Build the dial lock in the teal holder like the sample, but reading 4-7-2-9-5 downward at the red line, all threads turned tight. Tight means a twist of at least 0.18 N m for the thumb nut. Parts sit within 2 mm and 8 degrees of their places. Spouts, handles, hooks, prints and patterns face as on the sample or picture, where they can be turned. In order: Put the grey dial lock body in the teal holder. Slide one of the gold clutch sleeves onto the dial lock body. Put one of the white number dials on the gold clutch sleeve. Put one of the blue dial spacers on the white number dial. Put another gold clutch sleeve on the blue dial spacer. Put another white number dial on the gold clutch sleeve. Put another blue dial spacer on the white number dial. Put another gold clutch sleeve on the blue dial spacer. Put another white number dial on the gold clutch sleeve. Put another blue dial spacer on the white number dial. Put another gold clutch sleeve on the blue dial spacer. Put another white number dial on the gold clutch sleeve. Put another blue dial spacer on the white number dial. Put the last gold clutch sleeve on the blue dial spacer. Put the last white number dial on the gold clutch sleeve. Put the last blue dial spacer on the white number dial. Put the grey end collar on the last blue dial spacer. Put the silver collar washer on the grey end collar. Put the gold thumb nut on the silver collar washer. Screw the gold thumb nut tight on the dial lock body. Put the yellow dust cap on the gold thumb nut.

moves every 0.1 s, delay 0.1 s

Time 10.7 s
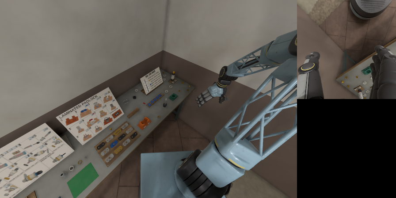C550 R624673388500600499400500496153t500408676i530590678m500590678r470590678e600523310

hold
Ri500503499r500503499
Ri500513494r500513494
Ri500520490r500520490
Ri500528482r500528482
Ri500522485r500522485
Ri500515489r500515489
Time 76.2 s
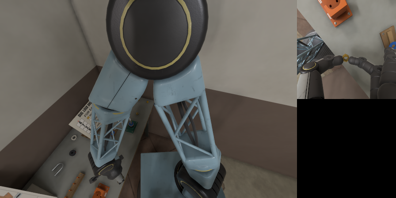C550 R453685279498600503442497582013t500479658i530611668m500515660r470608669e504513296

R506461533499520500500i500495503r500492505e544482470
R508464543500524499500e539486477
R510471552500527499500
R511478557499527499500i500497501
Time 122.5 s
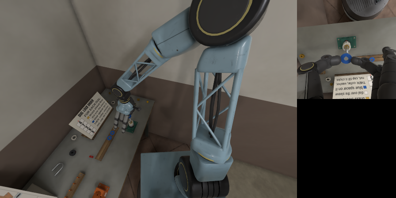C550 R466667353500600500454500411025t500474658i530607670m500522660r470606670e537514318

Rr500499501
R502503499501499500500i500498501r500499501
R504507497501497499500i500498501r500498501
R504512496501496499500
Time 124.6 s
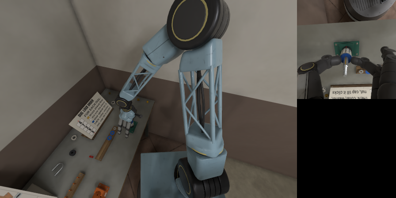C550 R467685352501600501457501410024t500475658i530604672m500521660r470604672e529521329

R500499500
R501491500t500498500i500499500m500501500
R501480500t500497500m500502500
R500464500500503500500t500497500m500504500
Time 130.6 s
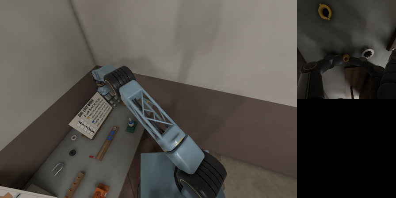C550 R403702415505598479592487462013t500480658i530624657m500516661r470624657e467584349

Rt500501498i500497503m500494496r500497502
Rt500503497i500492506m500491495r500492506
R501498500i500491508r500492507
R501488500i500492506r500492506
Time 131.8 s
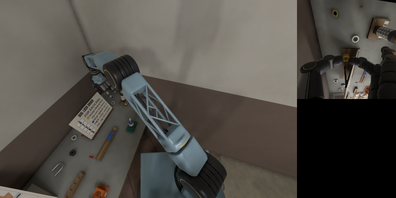C550 R404668414507598481596488475013t500480658i530604672m500515660r470602674e473567344

R526453473501474500500
R533468467500473500500
R538481464500472500500
R542492461500471500500
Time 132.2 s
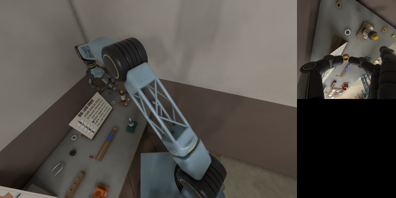C550 R414648404512598486599489511013t500480658i530602674m500515660r470602674e482546333

R544496457501469501500
R547499455501468501500
R548499454500467501500
R548499455500468500500
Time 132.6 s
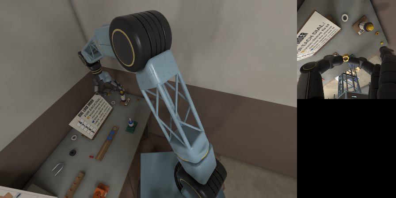C550 R432646387515599494585490552013t500480658i530602674m500515660r470602674e497527319

R547499455500468500500
R547500455500469501500
R548501456499471501500
R544511459499473500500
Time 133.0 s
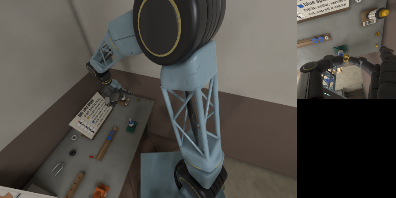C550 R452647368514599502552491585013t500480658i530602674m500515660r470602674e513513304

R538525465499476500500
R526536476499480500500
R515536487499485500500
R506530494499490500500
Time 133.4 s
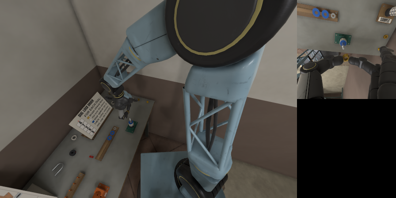C550 R467655354512599506519492598013t500480658i530602674m500515660r470602674e523508295

R501521498500494500500
R500511499500497500500
R500504500
hold
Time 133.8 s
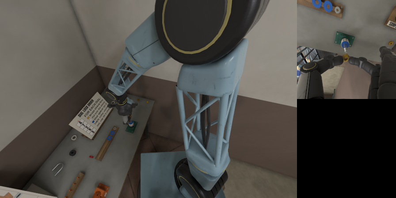C550 R468665352511599507508492599013t500480658i530601674m500515660r470602674e520510299

hold
R500500500
R497505502497498496500
R495510503494496493500
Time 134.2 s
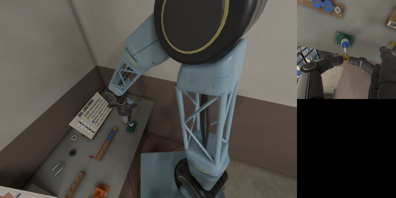C550 R468665352512599506508493599013t500480658i530601674m500515660r470602674e519510299

R495514503495496494500
R499514501
R501514499
R501515500e495506510
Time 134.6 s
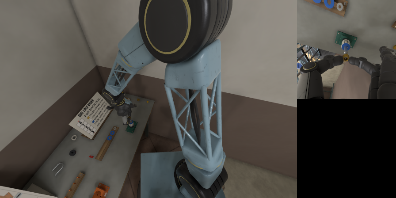C550 R467671353518598501504498600013t500480658i530601674m500515660r470602674e513514306

R500515500
R501515500
R500517500
R500519501
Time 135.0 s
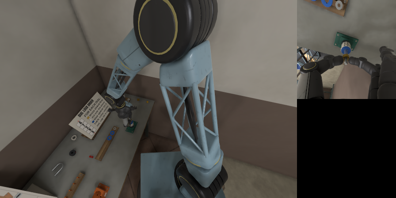C550 R467677353518598501504498600013t500480658i530601674m500515660r470602674e511516310

R500516500
R500511500
R500505500
hold
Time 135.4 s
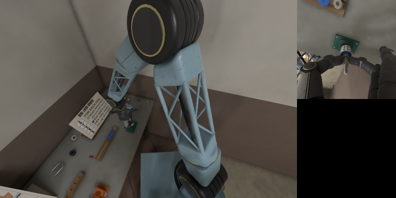C550 R467683353518598501504498600013t500480658i530601674m500515660r470602674e507519314

hold
hold
R500501500t500503499m500496499r500503498
Rt500499500m500499500r500501500
Rm500501500
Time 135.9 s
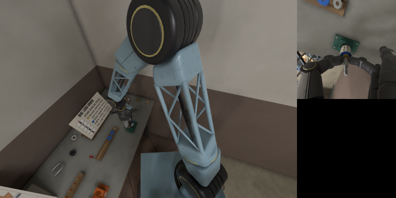C550 R467684353518598501504498600013t500480658i530601674m500515660r470602674e507519314

R500497500r500501499
R500486500t500498500m500502500
R500473501t500496500i500511493m500506500r500511493
R497458503500498501500t500493500i500514491m500509500r500515490
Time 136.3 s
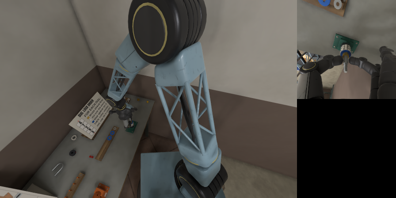C550 R467680353518598501504498600015t500478658i530602674m500516660r470602674e508518313

R492450509500495501500t500490500i500514490m500511500
R479460525500490502500t500489501i500512491m500512500r500508494
R466477541499485504500t500492501i500510491r500506495
R458493552499481505500i500508493r500505495
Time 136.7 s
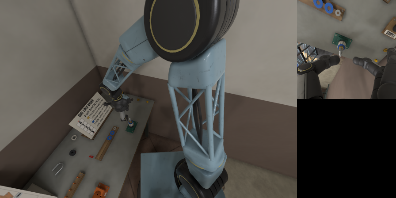C550 R461663360515599504494497600037t500469658i530618663m500528660r470617664e515513306

R458499553499479505500t500498500r500505496
R458502552499477506500t500499499i500503498r500505496
R457505553498476507500
R458511552498476507500r500505496
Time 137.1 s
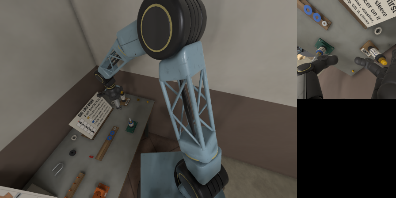C550 R444662382507600504464499593043t500466658i530625657m500532660r470620661e512521320

R459517551498476507500r500503497
R460527549497477506500e481543545
R463536545496477506500r500503497e471545537
R469546537497479505500e473548535
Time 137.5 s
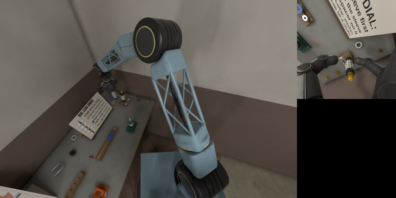C550 R427670402498600499435499576043t500466658i530625657m500532660r470621660e506536339

R477553528498481505500e479548533
R487552518498485504500e487542528
R493544509498489503500e492532521
R497531503499494502500
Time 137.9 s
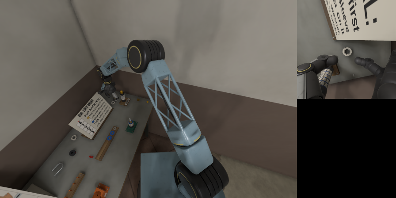C550 R419690412494600493418499557043t500466658i530625657m500532660r470622659e497555353

R500521501500497501500
R500510500
hold
hold
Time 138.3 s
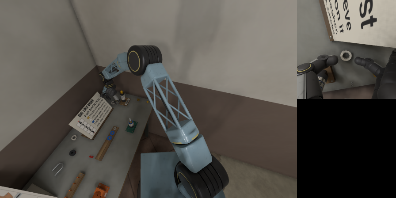C550 R418698413493599492416498554043t500466658i530625657m500532660r470622659e495562357

hold
R500504500t500503500m500498500r500502498
R500508500t500502500m500499500
R500510500t500504500i500498501m500496499r500501499
R500509500t500501500i500500499m500499500r500503497
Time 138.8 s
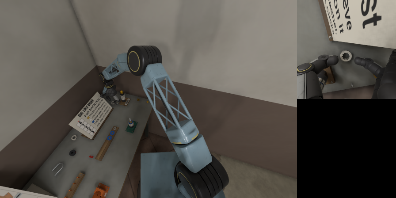C550 R418699413493599493416498554041t500467658i530625657m500531660r470622660e495563357

R500507499i500501499m500499500
R500505500t500502499i500499501m500497499r500502498
Rt500499500i500501500m500499500r500504496
R501500500t500502499i500498502m500497499r500503497
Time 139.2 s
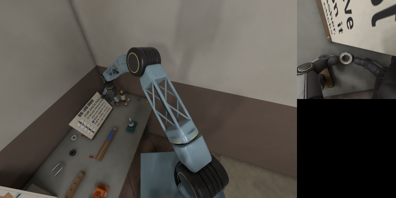C550 R418702413493599492416498554038t500469658i530625657m500529660r470621661e494565358

Rt500501501i500501499m500500501r500505496
Rt500501500i500499500m500498500r500504496
Rt500501501i500501499m500499501r500504496
Rt500504500m500496500r500502498
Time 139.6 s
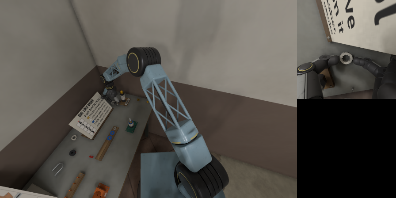C550 R418702413493599493416498554035t500470658i530623658m500528660r470623659e494564358

Rt500505500m500496500
Rm500495500
Rt500504500m500496500
Rt500499499m500498499
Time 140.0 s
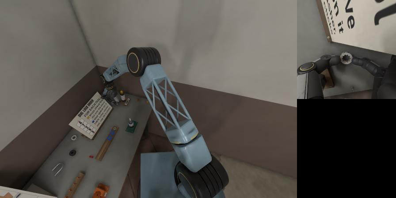C550 R418702413493599493416498554028t500473658i530625657m500524660r470625657e494564358

Rt500501499i500496503m500496498r500496503
Rt500503497i500493506m500493496r500493506
R500498500t500504498i500493506m500493497r500493506
R500488500t500505498i500492506m500492497r500492506
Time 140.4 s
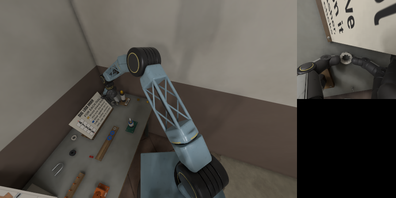C550 R418702413493599493416498554028t500472658i530621660m500523660r470621659e494564358

R500475500i500492506r500492506
R500459500i500492506r500492506
R501448500500499501500i500492505r500492505
R501439499500495500500i500492505r500492505
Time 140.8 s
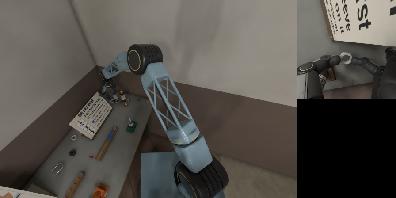C550 R418693413493599493416498554028t500472658i530612667m500523660r470612667e496559356

R502436497500490500500i500492505r500492505
R504437493500485499500i500492505r500492505
R510439489500481499500i500492504r500492504
R518444480500478499500
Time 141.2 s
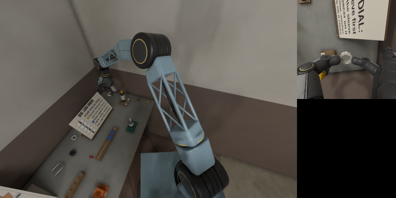C550 R419668412493599493410497543028t500472658i530603673m500523660r470603673e503547349

R525452470500476499500
R533467461500474499500i500496501r500496501
R537482454500473500500
R540494451500472499500
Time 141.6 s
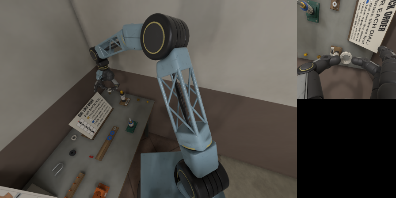C550 R429648400497600492401498510028t500472658i530597675m500523660r470597675e513533339

R541498450500472499500
R542500450500472499500
R542501450500472500500
R542502450500473500500
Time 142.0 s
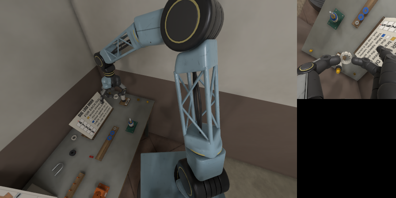C550 R445646380500600493404498471028t500472658i530594676m500523660r470594676e527520326

R540505451500474499500
R536518456500477499500
R530531464500479499500
R519538477499484500500
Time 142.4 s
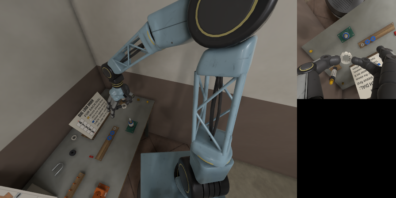C550 R461649360503600495421499438028t500472658i530594676m500523660r470594676e535511311

R509535488499488500500
R503527496499493500500
R501518499500496500500
R501508499
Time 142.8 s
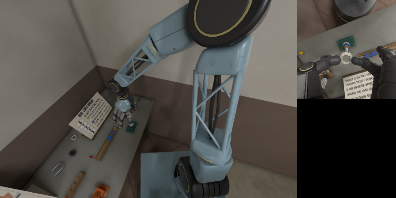C550 R466663353504600494434498425028t500472658i530594676m500523660r470594676e535513315

hold
R500500500500500500500
hold
R500501500
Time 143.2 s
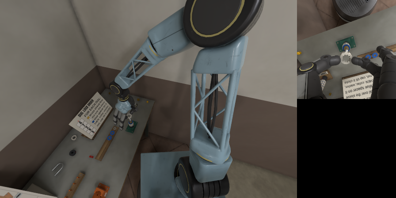C550 R466665353504600495435498424028t500472658i530594676m500523660r470594676e535514317

R501507498498500497500
R502514497496500495500
R501520498
R501520499498500499500
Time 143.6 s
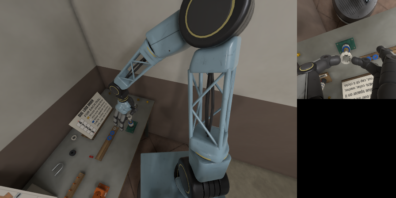C550 R467668353507599492436499424028t500472658i530594676m500523660r470594676e533516321

R501515499
R500511500
R500505500
hold
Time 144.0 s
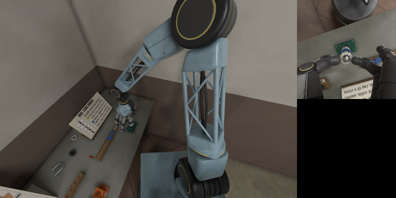C550 R467675352508599490435498424028t500472658i530594676m500523660r470594676e530519326

hold
R500504499501500500500
R500509499
R500512499
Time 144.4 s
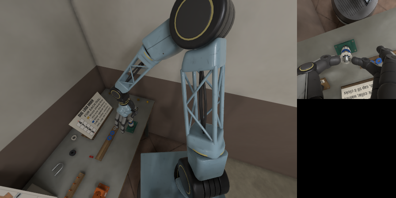C550 R467676352508599491435498424028t500472658i530594676m500523660r470594676e530520327

R500512500
R500509500
R500507500
R500506501
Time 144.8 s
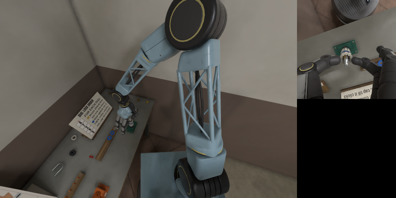C550 R467681352508599491436498424028t500472658i530594676m500523660r470594676e528522329

R500506500
R500505500500499500500
R500504500500498500500
hold
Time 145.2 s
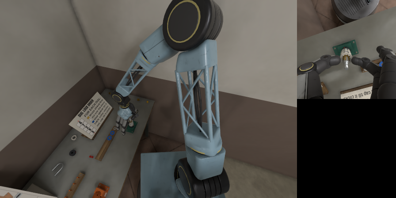C550 R467683352508599491436498423028t500472658i530594676m500523660r470594676e527523331

hold
hold
hold
R501501500t500503499m500496498
Rt500501500m500499500
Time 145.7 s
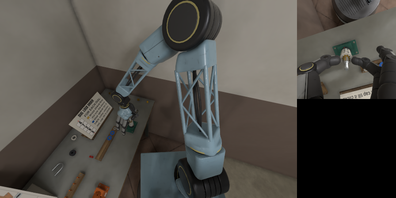C550 R467684352508599491437498422028t500472658i530594676m500523660r470594676e527523331

Rt500499500m500501500
R500497500
R500488500t500498500m500502500
R500477499500499500500t500496500i500511495m500505500r500511495
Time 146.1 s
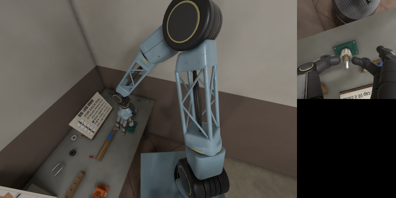C550 R467683352508599491437498422029t500472658i530594676m500524660r470594676e527523331

R498463498500497501500t500494500i500520489m500507500r500520489
R493457497501492501500t500496500i500518490r500518490
R475467489501478501500i500516489r500516489
R456485481501464501500i500512491r500512491
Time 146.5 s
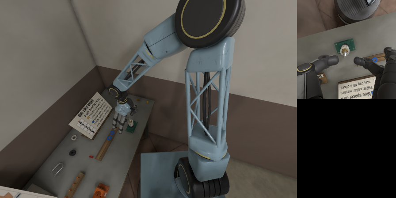C550 R465668352508599493444499417040t500467658i530612667m500530660r470612667e532517323

R447503478501454502500i500510493r500510493
R450512478501451503500i500506495r500506495
R457522480500450504500i500504497r500504497
R462531483500450505500
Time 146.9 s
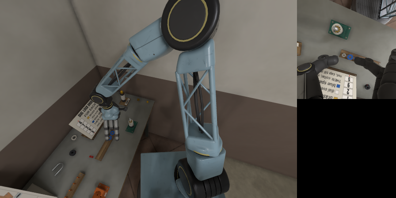C550 R444669343507600499506499400041t500467658i530623659m500531660r470623659e524521327

R471541487499452505500i500504496r500504496
R480545491499455504500i500502498r500502498
R489542495499464503500e486535534
R495535498499475502500i500503497r500503497
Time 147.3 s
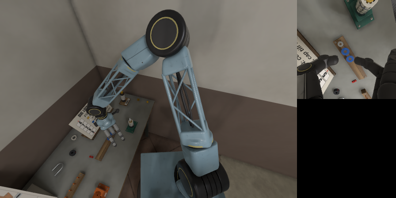C550 R433686338502600501567499426041t500467658i530623659m500531660r470623659e515535342

R499524499499486502500i500503497r500503497
R500516500500493502500
R500507500500497501500
R501502500
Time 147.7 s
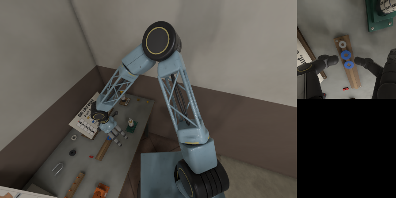C550 R432695338500600500580500440041t500467658i530622659m500531660r470622659e512543350

hold
hold
R500504500t500503500i500503498m500498500r500502498
R500508500t500501500m500499500
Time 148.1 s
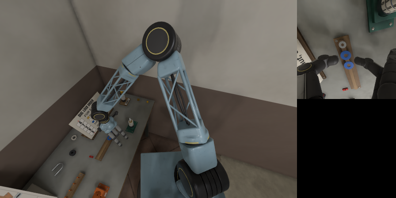C550 R432696338500600500580500440041t500467658i530622659m500531660r470622659e512544351

R500509500t500503499i500501499m500496499r500501499
R500508500t500501500i500501499m500499500r500503497
R500506500
R500505500t500502499i500498502m500497499r500502498
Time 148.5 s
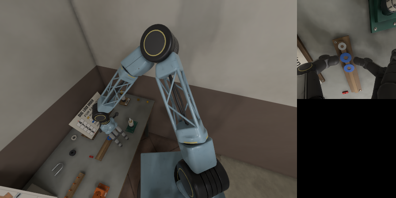C550 R432699338500600500580500440037t500469658i530624657m500528660r470621661e510546351

Rt500502500i500501499m500498500r500504496
Ri500499501m500497499r500504497
Rt500500501i500501499m500500501r500505496
Rt500501500m500499500
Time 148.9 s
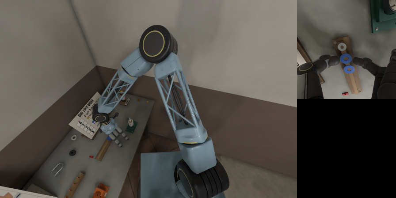C550 R432700338500600500580500440033t500470658i530624658m500526659r470622660e509546352

Rt500501500m500499501
Rt500504500m500495500
Rt500505500
hold
Rt500500499m500499500
